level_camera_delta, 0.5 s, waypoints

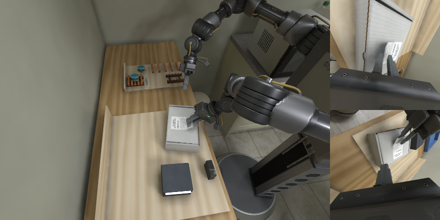R 108 602 617, -16 78 -61, 2 -61 -79, 0. L 130 669 454, -64 76 5, -76 -65 6, 13. Base. Camera 1680, 1 79 61, 100 -1 0

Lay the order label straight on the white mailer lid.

R500500500 L514483499500500499500 B500500500
